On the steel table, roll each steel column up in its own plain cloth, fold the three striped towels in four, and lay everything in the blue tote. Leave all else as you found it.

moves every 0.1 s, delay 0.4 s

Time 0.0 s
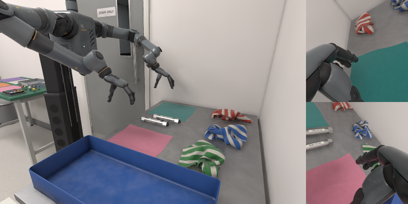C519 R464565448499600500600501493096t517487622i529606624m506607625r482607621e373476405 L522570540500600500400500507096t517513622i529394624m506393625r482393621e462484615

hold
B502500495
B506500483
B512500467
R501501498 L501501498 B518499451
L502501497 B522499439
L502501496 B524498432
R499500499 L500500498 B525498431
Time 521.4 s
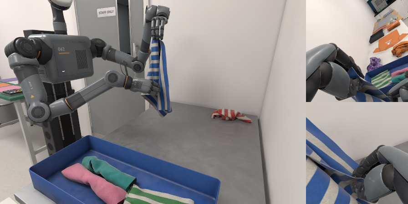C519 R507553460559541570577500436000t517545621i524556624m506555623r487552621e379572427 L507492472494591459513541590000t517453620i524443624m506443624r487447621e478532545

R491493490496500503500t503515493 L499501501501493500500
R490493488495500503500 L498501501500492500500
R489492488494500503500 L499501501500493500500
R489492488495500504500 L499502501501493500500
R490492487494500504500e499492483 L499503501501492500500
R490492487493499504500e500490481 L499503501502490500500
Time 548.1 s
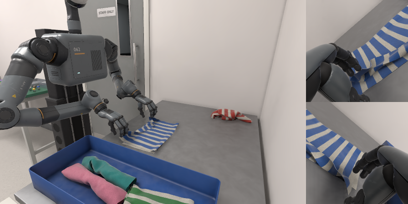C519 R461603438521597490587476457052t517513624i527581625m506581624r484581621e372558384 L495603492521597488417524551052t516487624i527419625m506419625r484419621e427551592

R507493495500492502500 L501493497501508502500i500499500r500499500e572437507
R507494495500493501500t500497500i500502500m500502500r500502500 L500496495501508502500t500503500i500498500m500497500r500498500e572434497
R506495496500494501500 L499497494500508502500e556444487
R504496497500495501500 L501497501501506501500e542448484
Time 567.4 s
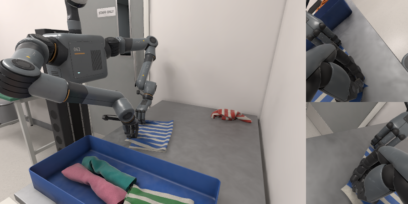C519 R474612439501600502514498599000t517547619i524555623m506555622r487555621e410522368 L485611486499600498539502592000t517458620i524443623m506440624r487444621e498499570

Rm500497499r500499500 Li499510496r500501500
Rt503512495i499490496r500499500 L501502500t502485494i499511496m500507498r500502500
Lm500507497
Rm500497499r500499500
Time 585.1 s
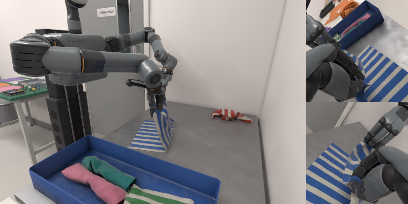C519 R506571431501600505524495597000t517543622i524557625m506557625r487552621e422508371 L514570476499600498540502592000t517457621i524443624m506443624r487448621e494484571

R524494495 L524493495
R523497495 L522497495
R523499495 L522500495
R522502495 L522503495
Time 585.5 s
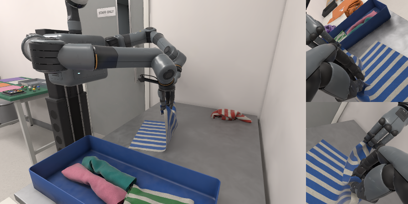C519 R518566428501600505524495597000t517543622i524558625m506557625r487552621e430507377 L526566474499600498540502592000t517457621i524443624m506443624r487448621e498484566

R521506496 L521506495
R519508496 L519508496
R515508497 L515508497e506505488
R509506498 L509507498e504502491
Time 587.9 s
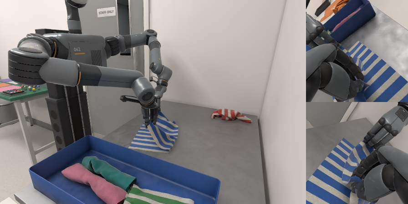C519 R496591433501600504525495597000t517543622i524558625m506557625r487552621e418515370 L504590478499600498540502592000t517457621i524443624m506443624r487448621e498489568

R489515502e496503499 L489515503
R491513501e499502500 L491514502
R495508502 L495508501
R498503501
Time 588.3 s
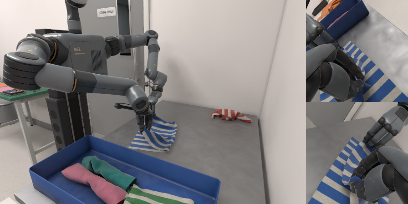C519 R490598434501600504524495597000t517543622i524558625m506557625r487552621e415518369 L498598479499600498539502592000t517457621i524443624m506443624r487448621e499490566

hold
hold
hold
R497504499 L498504502500498500500
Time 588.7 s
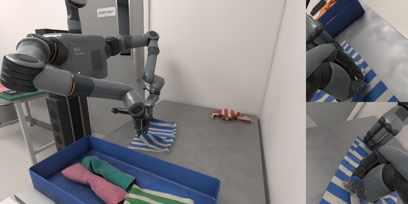C519 R487602435501600504524495597000t517543622i524558625m506557625r487552621e414518369 L496601480499600498539502592000t517457621i524443624m506443624r487448621e500491565

R493508497 L497508503500497500500
R492509497500499500500 L496509502500496500500e500506502
R494509497 L496509501499496500500
R496509498 L497509502499496500500
R498508499500499500500 L498508501500497500500
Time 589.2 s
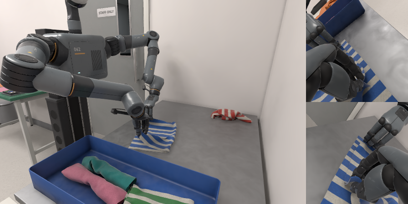C519 R487603434501600504524495597000t517543622i524558625m506557625r487552621e414519369 L495603480499600498538502593000t517457621i524443624m506443624r487448621e500491564

R499508500 L499508500500498500500
R500509500 L500509500e499511505
R500509500 L500508500e500510501
R500508500 L500508500e501508499
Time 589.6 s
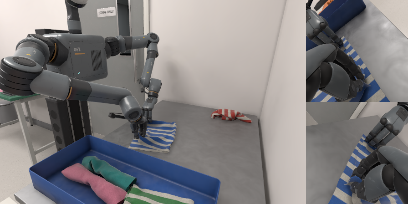C519 R484608433501600504523495597000t517543622i524558625m506557625r487552621e412521368 L494607481499600498532502595000t517457621i524443624m506443624r487448621e500495566

L500505500499500500500e501503499
Le500501500
Ri499487495
hold
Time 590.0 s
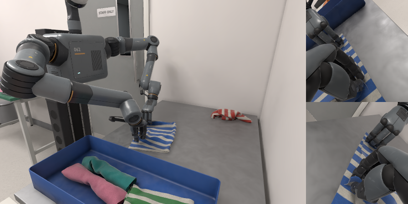C519 R484611433501600505523495597000t517543622i524558625m506557625r487552621e413523369 L493610481499600498531502595000t517457621i524443624m506443624r487448621e500499567

hold
hold
R499503498 L501502502t503485494
R499503497t502511496i499490497m500495498r500502500 L501502503t502491497i499508497m500503499r500498500
R499503496t501498500i500499499m500501499r499507500 L502502504t501503501i500500499m500498500r499493500
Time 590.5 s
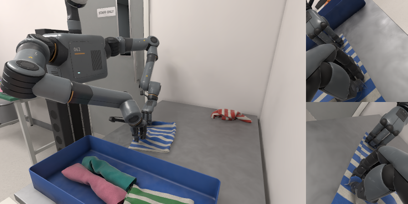C519 R484611433502600504523495597000t517543622i524557625m506557625r487552621e413523369 L493610481499600496531504595000t516457621i524444624m506443624r487448621e500499566

R499503496t500492502i500501500m500502500r499508500 L502502504t500510503i500497501m500497501r499492500
R499503496t500485502i501507500m500508500r499511500 L502501504t500516503i501492501m500492501r499489500
R499502495t500490502i500503500m500503501r500504500 L501501504t500512502i500495501m500496501r500496500
R499502495t500488501i501508500m500507500r499507500 L501502504t500516501i501490500m500493500r499493500e498502504
R499502496t500491501i500505500m500501500r500502500 L501502504t500511501i500495500m500499500r500499500e498503503
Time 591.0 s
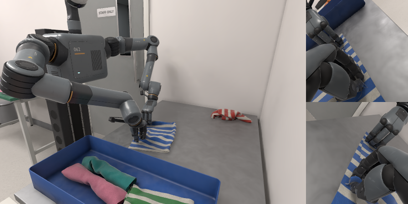C519 R484611432502600505523495597001t517541622i525559625m506558624r487557621e412523369 L494611482499600496531504595001t517459622i524442624m506442624r486442621e500498566

R499503496t499485501i501510500m500507500r499507500 L501502504t500516501i501490500m500494500r499494500e498503503
R499503496t499489501i501505500m500502500r500502500 L501502504t500512501i501494500m500498500r500497500e498503503
R499502495t499482501i501510500m500507500r499507500 L501502504t500517500i501491500m500493500r499493500e499499502
R499503495t499485501i501505500m500503500r500503500 L501502504t500512500i500499500m500497500r500497500e499499502
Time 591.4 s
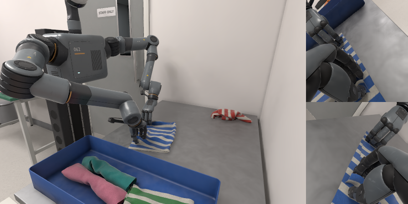C519 R484611431502600505522495597015t517533623i525564625m506564625r486564621e412523369 L494610483499600496531504595018t517469623i525435625m506435625r486435621e500498567

R499503495t500480500i500505500m500507500r499507500 L501502504t500515499i500498500m500494500r499494500
R499503495i500499500m500503500r500503500 L501502504t500512500i500499500m500495500
R499503495t500481499i500502500m500506500r499506500 L501502504t500512500i500496500m500494500r499494500
R498503495t500484500 L500502504t501511500i500495500m500494500r499494500e498502503
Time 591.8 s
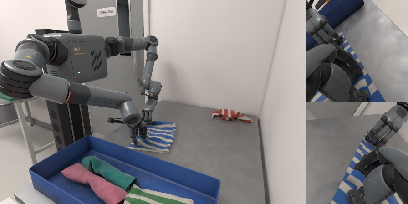C519 R484611430502600504522495597032t517524623i526574624m506570625r485570621e411523368 L494610484500600497531503595038t517482623i526425625m506429625r485429621e499498568

R498503495t500486500i500505500m500505500r499506500 L500501503e498502503
R499503495t500487500i501506500m500506500r499506500 L500501503t500500501i500495500m500494500r500495500
R499503495 L501501503t499495501i500496500
R498502495i500504500m500504500r500504500 L501500503t499498501i500501500m500501500r500499500
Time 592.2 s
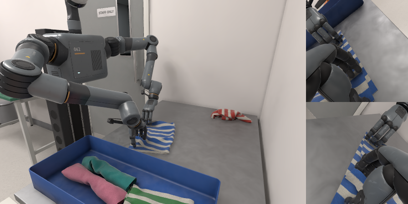C519 R483611429501600504523496597047t517512622i526575625m506575625r485575621e411523368 L495611486500600497531503595052t517492623i526423625m506424625r485424621e499498569

R498498496t500503501i500496500m500497500r500498500 L501496502t500493501i499506500m500505500r501506500
R499493497t501516501i499491499m500494499r501492500 L501491502t500497500i500499500m500499500r500497500
R500489498t501526500i499487499m500491499 L501488501
R500487498t500504500i501506500m500505500r500505500 L501488502
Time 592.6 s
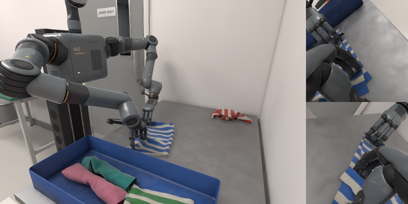C519 R483611428501600504523496597064t517501623i527581624m506582625r484581621e410522368 L495611487499600497531503595060t517494624i527417625m506417625r484419621e498498570

R503486496 L505487504i500498500m500498500
R508486493 L511485505
R510486491t500496500 L513485505
R510485491 L513485505
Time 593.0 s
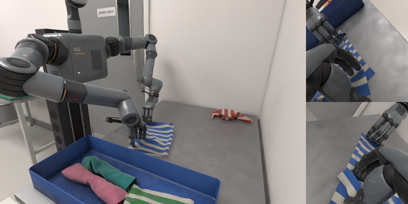C519 R483608426501600504523496597039t517518623i526572624m506575624r485575621e409521367 L495607488499600497531503595056t517490624i527418625m506417625r484417621e496496572

R510484491e503491499 L513485506
R509485492e505492500 L512486506
R505491495 L507491503
hold
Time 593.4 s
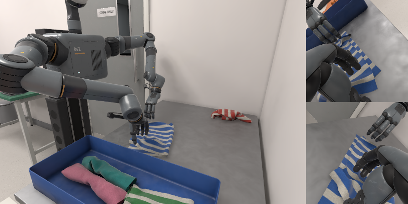C519 R487601423501600504523495597057t517510624i527583624m506584625r484584621e409518366 L500600490499600497531503595057t517490624i527417625m506416625r484416621e492492576

L500500500
L500500500
R499501501500501500500t500501500i500499500r500498500 L498500499500501500500
R495501507499504500500t500502500m500499500 L488501494497505500500
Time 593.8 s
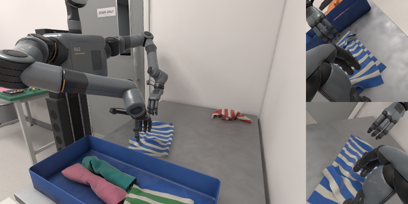C519 R489597421501600504523495597058t517510624i527583624m506584625r484584621e410516366 L503596492499600497531503595058t517490624i527417625m506416625r484416621e490491578

R491501512499507500500t500503500i500497500m500497500r500497500 L476503487494509499500r500501500
R489501514500508500500t500504500m500499500 L472504485493511499500
R489503514500509500500t500510499i500494500m500497499r500497500 L474504486493512499500t500499500i500501500
R491504512499509500500t500501500i500499500m500499500 L477506487492512499500m500501500
R493505510499508500500t500506500i500496500m500497500r500496500 L480507488492512499500
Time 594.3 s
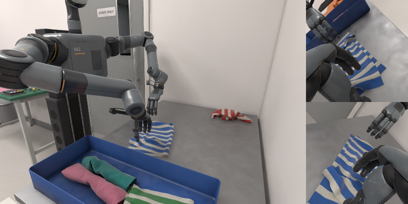C519 R488597422501600504525496597057t517510624i527583624m506584625r484583621e409515366 L501596491499600495534505594058t517490624i527417625m506416625r484416621e491491578

R494506507500509500500t500499500i500498500r500498500e497496499 L484508490492512499500e507512492
R494507506500508500500t500503500m500499500r500498500 L486508491493511499500e507513492
R495510504500505500500t501511498i499493499m500497499 L489509491496507500500
R496516503t500499500i500500501m500498500 L490511493
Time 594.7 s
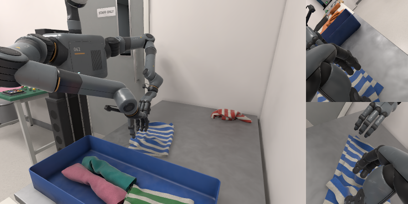C519 R483598428501600502539497592047t517516623i526579624m506581624r485579621e406514365 L489598483499599483552515584057t517490624i527417625m506416625r484417621e494497575

R498522502i500501500 L493513494
R499524501 L495514495
R499516500 L497509497
Ri500501500
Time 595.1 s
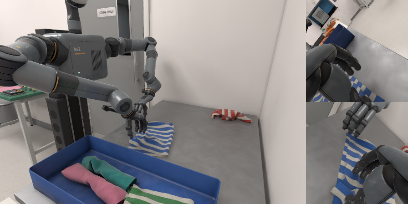C519 R481601430501600502547497588041t517520623i526575624m506579624r485577621e405513364 L484602479498597475563521575056t517490624i527417625m506417625r484417621e496501573

hold
hold
R500500500
hold
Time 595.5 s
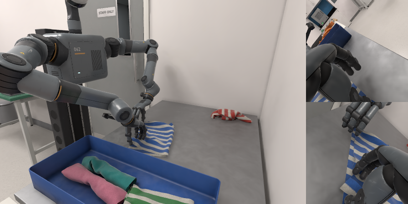C519 R481610430501600502547497588043t517517623i526576624m506577624r485577621e406518366 L482607477497597475563521575056t517490624i527417625m506417625r484417621e498504570

Rt500502500i500498500m500498500r500498500
Rt500505500m500499500r500495500 L500502500
Rt500502500m500498500r500498500 L500504501
R500500499t500502500m500499500r500495500 L499504501
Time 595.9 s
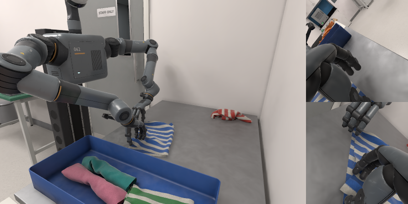C519 R481610430501600502547497588044t517517623i526577624m506577624r485577621e406518366 L482607477497597475563521575056t517490624i527417625m506417625r484417621e498504570

Rt500507499i500495500m500497500 L499504500
R499500499t500503500i500496500m500496500r500498500 L499505500
Rt500505500m500498500r500498500 L499505500
Rt501511498i500494499m500496499r500497500
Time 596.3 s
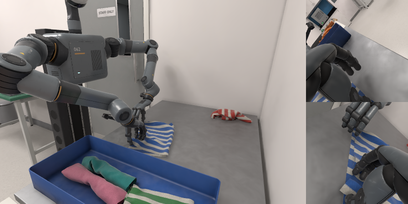C519 R481610430501600502547497588039t517520623i526575624m506576624r485574621e406518366 L482608477497597475563521575056t517490624i527417625m506417625r484417621e498505570

Rt502519495i499490498m500494499r500496500
Rt501518495i499490498m500494499r500496500 L500503500
Ri499492498m500494499r500496500 L500503500499500500500
Rt500506499i500495499m500495499r500496500
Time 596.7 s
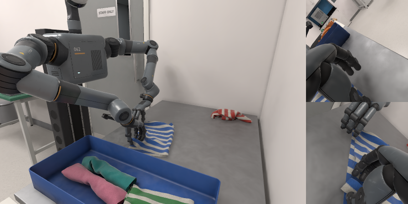C519 R480610430502600502547497588030t517525623i526571624m506572624r485571621e406518365 L481609477498597476563520575056t517489624i527417625m506417625r484417621e499506569

Ri500496500r500496500
Rt500503500i500496500m500496500r500496500
Rt500504499i500495499m500497500r500496500 Lt501501500
Ri500495499m500497500r500496500
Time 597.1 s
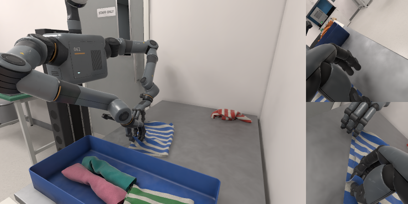C519 R480610430501600502547497588003t518543618i525560622m506565623r486566621e406518365 L481609477498597476563520575055t516489623i527417625m506417625r484417621e499505569

Rt501506499i500494499m500497500
Rt501507498i499493498m500497500r500498500
Rt501508497i499492497m500497499r500498500
Rt501509497i499491497m500496499r500497500
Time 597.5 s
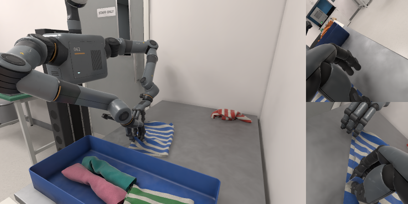C519 R480610430501600502547497588000t518544619i525559623m506561623r486561621e406518365 L481609477498597476563520575055t517489623i527417625m506417625r484417621e499505569

hold
Lt501502501
Rt502510496i499490497m500496499r500499500
Rr500499500
hold
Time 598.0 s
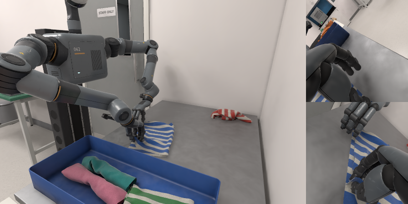C519 R480610430501600502547497588000t517544620i525559623m506559623r487557621e406518365 L481609477498597476563520575055t517489623i527417625m506417625r484417621e499505569

Rt502511496m500495499r500499500
Ri499490496r500499500 Lt501502500
Rm500495498
Rt502512495i499489496r500498500
Rm500495498
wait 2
R500495499500498500500
R500490498500496500500
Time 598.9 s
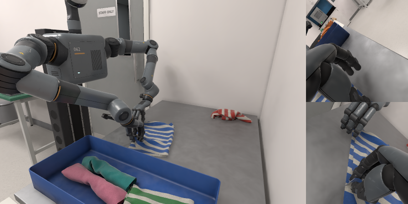C519 R480610430502600502547497588000t517544621i524558624m506558624r487554621e406518365 L481609477499597476563520575055t517489624i527417625m506417625r484417621e499505569

R501489497501495500500 Lt501502500
R500490497501495500500m500495498
R500492496500495500500
R500495496500495500500 Lt501503500
R501498495500496500500
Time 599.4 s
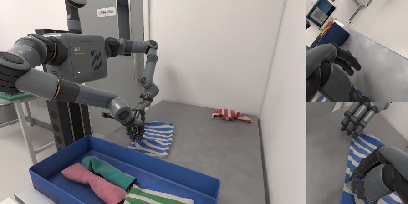C519 R480608430502600502545497589000t517544621i524558624m506558624r487553621e405517365 L481609477498597476563520575056t517489624i527417625m506417625r484417621e499505569

R500500495500496500500
R500501494500495501500
R500500493500495501500
R500500492500495500500
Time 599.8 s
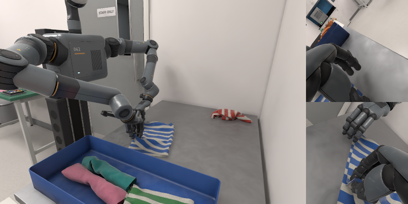C519 R480604428502600503537496593000t517544621i524558624m506557624r487553621e405515365 L481609477498597475563520575056t517489624i527417625m506417625r484417621e499505569

R500501491500496500500
R500502490500496500500
R500502490500495500500
R501503489500495500500e501499500
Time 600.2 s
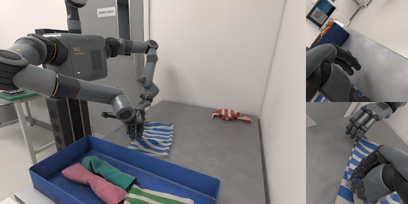C519 R480604425501600503531496595000t517544621i524558624m506557624r487553621e405516365 L481609477498597475563520575056t517489624i527417625m506417625r484417621e499505569

R501503489500496501500
R501502493
R500501498500499500500
hold
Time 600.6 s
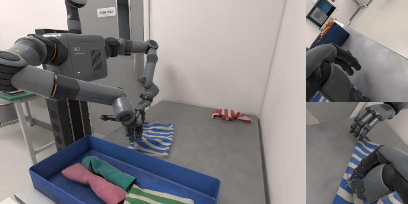C519 R480605421501600503525496597000t517544621i524558624m506557624r487553621e405517365 L481609477498597475563520575056t517490624i527417625m506417625r484417621e499505569

hold
hold
hold
R500503499t502511496i499490497
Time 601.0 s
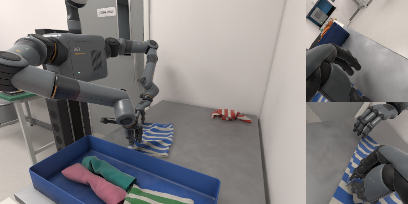C519 R480606418501600504521496598000t517544621i524558624m506558624r487553621e405517365 L481609477498597475563520575056t517490624i527417625m506417625r484417621e499505569

R499506499t501503499i500494498m500497499r500502500
R499507499t500495502i500499500m500499500r500505500
R499506499t500490502i500503500m500503500r499508500
R499504499t500489502i500504500m500504500
R500502498r500503500
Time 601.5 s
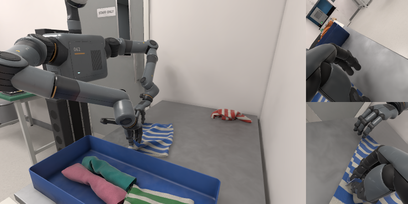C519 R479607418501600503521496598000t517543621i524557624m506557624r487553621e405517365 L481609477498597475563520575056t517490624i527417625m506417625r484417621e499505569

R500500497t500494500i500504500m500504500r500504500
R500500497t500497500
R500500498t500496500i500504500m500504500r500505500
R500500498
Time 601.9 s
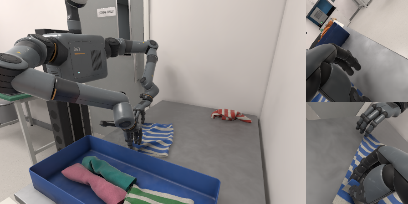C519 R479609418501600503521496598010t517534623i525560624m506560624r486560621e405518365 L481609477498597475563520575056t517490624i527417625m506417625r484417621e499505569

R500500498t500496500i500505500m500505500r500504500
R500500497i500503500m500503500
R499500497t500495500i500505500m500505500r500505500
R499500498t500497500i500503500m500503500r500503500
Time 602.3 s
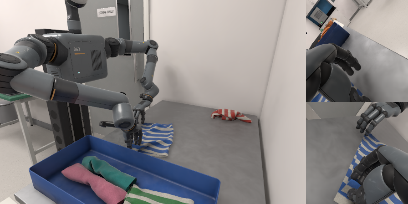C519 R479609416501600503521496598018t517529623i525564624m506564624r486565621e405518365 L481609477498597475563520575056t517490624i527417625m506417625r484417621e499505569

R500500498t500495500i500505500m500505500r500505500
R500498498t500497500i500502500m500502500r500502500 L500502500
R501490498t500495500i500505500m500505500r500505500 L500495500
R502480498t500497500i500502500m500502500r500503500 L500486500
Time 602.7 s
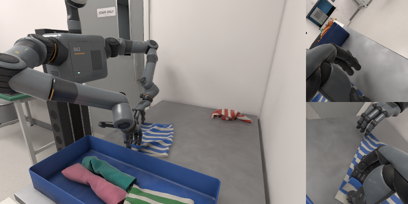C519 R478608415501600503521496598029t517524623i526570624m506570624r485570621e404518365 L481609477498597475563520575056t517490624i527417625m506417625r484417621e499505569

R502475498t500495500i500505500m500505500r500505500 L500480500t500499500
R501476499 L499481501e497487503
R501485499e500490499 L499488500t499498500e498491501
hold
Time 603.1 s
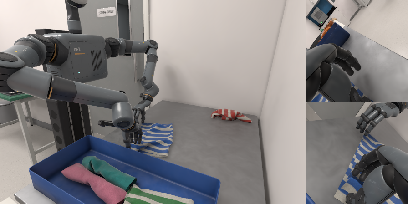C519 R479604414501600503521497598038t517520623i526574624m506574624r485574621e403516364 L482606477498597475563520575058t518492624i527417625m506417625r484417621e498504570

hold
hold
R512496501500499500500t500497500i500502500m500502500r500503500 L500496498502497500500t500501500i500499500m500499500r500499500
R523492502500498500500 L499491496504494501500t500502500i500498500m500498500r500498500
